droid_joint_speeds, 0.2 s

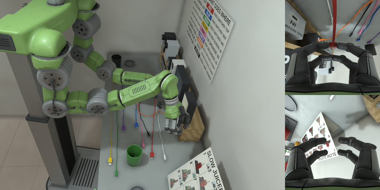R joints -12 -8 86 41 22 -122 -9, 604 -173 279, 39 -26 -88, 56 83 0, 26, tips 18 -21 131, 18 21 131, -18 21 131, -18 -21 131. L joints -10 -15 60 54 -1 -127 44, 493 306 124, 3 70 -71, -100 5 0, 15, tips 18 16 130, 18 -15 130, -18 -6 130, -18 5 129. Torso joints 811. Base. Camera 436 -829 1070, -2 74 -68, 99 11 9

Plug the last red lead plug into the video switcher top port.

[0.00, 0.00, 0.00, 0.00, 0.00, 0.00, 0.00, 0.79, 0.000, 0.000, 0.000, 0.000, 0.000, 0.000, 0.000, 0.000, 0.000, 0.000, 0.000, 0.000, 0.00, 0.00, 0.00, 0.00, 0.00, 0.00, 0.00, 1.00, 0.000, 0.000, 0.000, 0.000, 0.000, 0.000, 0.000, 0.000, 0.000, 0.000, 0.000, 0.000, 0.000, 0.000, 0.108, -0.03]
